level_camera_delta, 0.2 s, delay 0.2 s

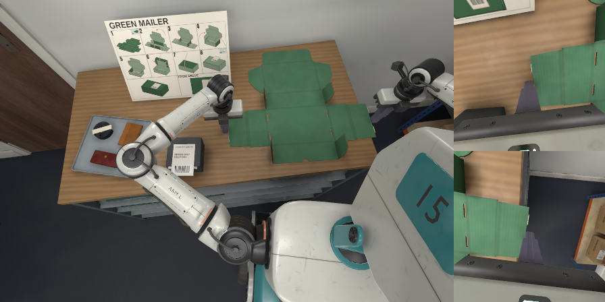R 525 807 434, 0 100 0, 100 0 5, 0. L -48 807 404, 0 100 0, 100 0 5, 0. Base. Camera 819, -5 93 36, 100 5 0

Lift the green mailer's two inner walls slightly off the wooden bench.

R493496501500499500500 L510496501500499500500 B500500500
